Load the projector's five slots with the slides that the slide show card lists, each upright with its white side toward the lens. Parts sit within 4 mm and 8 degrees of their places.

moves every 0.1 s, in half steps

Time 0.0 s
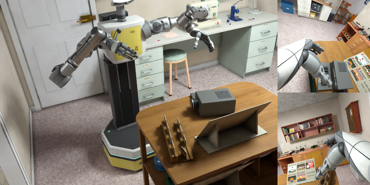C531 R485637578583546470492457410104t509490633i525612635m507613635r489613631e373668591 L591664649502560420407471477104t509510633i525388635m507387635r489387631e609640755

R499498501 L499498501
B502497500
B507490501
B514480502
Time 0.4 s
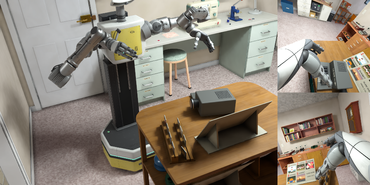C531 R484637576583546470492456410104t509490633i525612635m507613635r489613631e372668589 L591664647502559420407471477104t509510633i525388635m507387635r489387631e608640753

B521471503
B527463504
B531456505
B534451505
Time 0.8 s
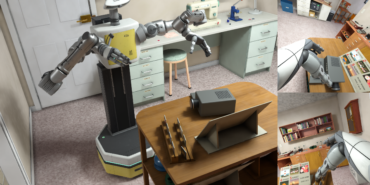C531 R475637557584546471493457410104t509490633i525612635m507613635r489613631e364668571 L581664629503560420408471475104t509510633i525388635m507387635r489387631e598640737

R496498504 B536449505
B537449506
B536450506
B533453505
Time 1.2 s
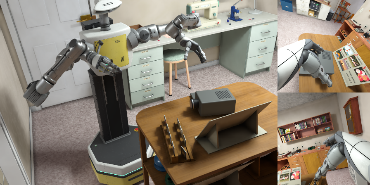C531 R464637533584546473494457410104t509490633i525612635m507613635r489613631e353668545 L569664607504560420408471474104t509510633i525388635m507387635r489387631e584640716

B530458504
L499498507 B525466503
B519474503
B512483502
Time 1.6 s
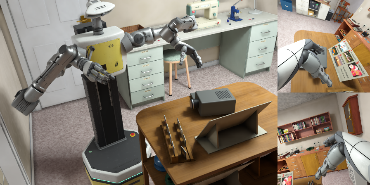C531 R457637518585546474495457410104t509490633i525612635m507613635r489613631e346667527 L561664592505560420408471472104t509510633i525388635m507387635r489387631e575640701

B505493501
hold
hold
hold
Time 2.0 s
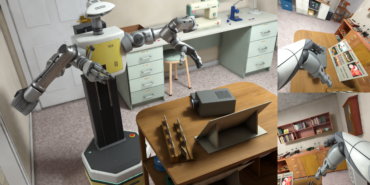C531 R457637518585546473496457410104t509490633i525612635m507613635r489613631e345667525 L561664593505560420408471473104t509510633i525388635m507387635r489387631e574640699

hold
hold
hold
hold
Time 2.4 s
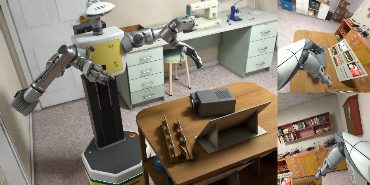C531 R457637517585546474495457410104t509490633i525612635m507613635r489613631e345668525 L561664592505560420408471473104t509510633i525388635m507387635r489387631e574640699

hold
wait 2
Li499500500m500505500r500501500
Li496500500m499530495r499519501
Li494500500m499557473r499551488
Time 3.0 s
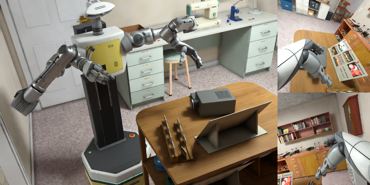C531 R457637518585546474495457410104t509490633i525612635m507613635r489613631e345668525 L561664592505560420408471473101t509510633i523387635m506399635r488393632e574640699

Li493500500m500553455r500565456
Lm500529455r501544447
Lm501508478r502515461
Lm501502492
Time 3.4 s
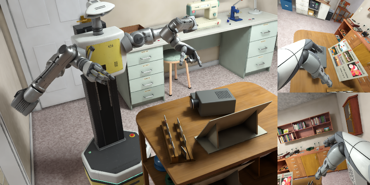C531 R457637518585546474495457410104t509490633i525612635m507613635r489613631e345668525 L561664592505560420408471473074t509510633i517388634m506452585r489457579e574640699

Lm501501495r501500493
Lm500500496r500499495
Le499488501
Le493460510
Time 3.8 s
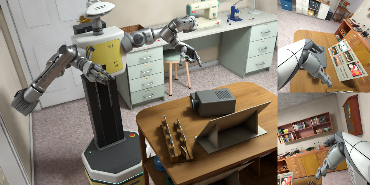C531 R457637518585546473495457410104t509490633i525612635m507613635r489613631e345668525 L561664592505560420408471473074t509510633i516388634m507453580r490456572e574639699

Le487442510
Le486442509
Le486448506
Le487458502
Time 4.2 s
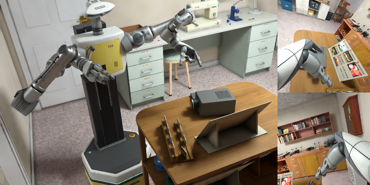C531 R457637518585546473495457410104t509490633i525612635m507613635r489613631e345668525 L561664592505560420408471472074t509510633i516388634m506453580r489456571e571626702

Le492470503
Le493478499
L494500494500506500500t501495501i500508502
L486502478499514496500t502491501i500512502
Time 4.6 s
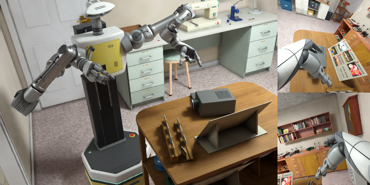C531 R457637518585546473495457410104t509490633i525612635m507613635r489613631e345668525 L561664592504560420408471474071t509509633i516390635m506453580r489456571e569620702

L478506459498522493500t502489501i500513501
L471508444497530492500t502490500i500511500
L466510437497536492500t502491500i500509500
L464510434497536492500t502491500i500509500
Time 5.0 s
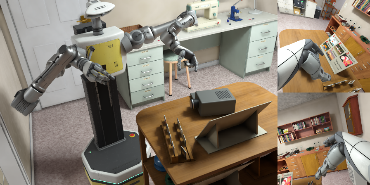C531 R457637517584546473495457410104t509490633i525612635m507613635r489613631e345668525 L555666580490559420403477495049t511495634i517406636m506453580r489456571e574630694

L462510436496536490500t502490500i500510500
L461510437496536490500t502490500i500510500
L461510440497536489500t502491500i500510500
L461510443496536487500t502492500i500510500
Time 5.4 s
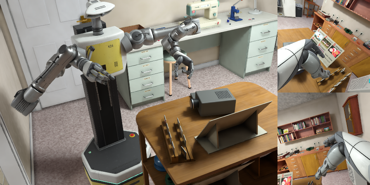C531 R457637518584546473495457410104t509490633i525612635m507613635r489613631e345668525 L546669566473559424404484522031t513483634i517419636m506453580r489456571e578641684

L462510450494534486500t501492500i499511500
L463508455494532483500t501492500i499507499
L461508460493532482500t501491500i500507499
L460508461493532482500t502490500i501505500
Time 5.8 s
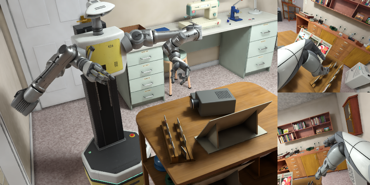C531 R457637518585546473495457410104t509490633i525612635m507613635r489613631e345667525 L537671555462560430411497546015t515473634i516430635m507453580r489456571e579648675

L458510460493532482500t501492498i502512497m500500499r500500499
L454512458493530482500t500501500i500501500m500501500r500501500
L453514460493530482500t500500501i499498501m500501500
L453514463493532482500t500494499i500504499r499500500
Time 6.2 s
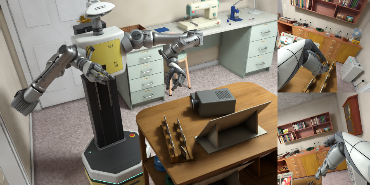C531 R457637517584546473495457410104t509490633i525612635m507613635r489613631e345667525 L527674546455563437425511566008t515468634i517434635m507453580r489457571e579654666

L456512468494532480500t503476492i504522491m500500497r500499497
L461512477493530479500t500500501i500498500m500499500r500499500
L466512481491528478500t499508502r500500501
L469512484491528478500
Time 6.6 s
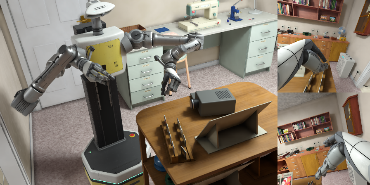C531 R457637517585546473495457410104t509490633i525612635m507613635r489613631e345667525 L518678540452568445446526580001t516462634i518437634m507453580r489456571e579656659

L467512485493528479500i499496501
L464514485493528479500e498492473
L463518486491528478500e495488468
L462520488491528478500
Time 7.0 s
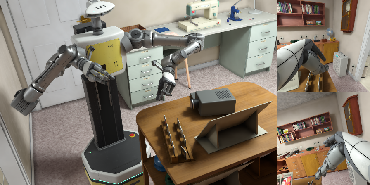C531 R457637517585546473495457410104t509490633i525612635m507613635r489613631e345667525 L511682536453573451470538587007t516466634i517434635m507452580r489456571e578654653

L463520489491528478500
L467520491491528478500
L473520493491528478500
L479516499491528478500
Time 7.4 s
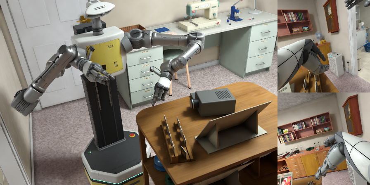C531 R457637517585546473495457410104t509490633i525612635m507613635r489613631e345667525 L504687534456578456496547588007t516466634i517434635m507452580r489456571e577650647

L484512502491526478500e492426470
L489510503491526478500e487400465
L489510503493526476500
L492510503493526476500
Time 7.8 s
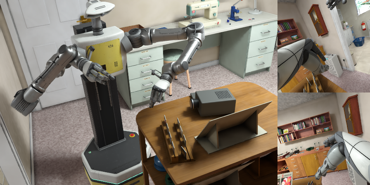C531 R457637518585546473495457410104t509490633i525612635m507613635r489613631e345667525 L501690534462583459523552583007t516466634i517434635m507452580r489456571e574632640

L493512504493526476500
L494512506491526475500
L494512509493528476500
L499512510493528476500
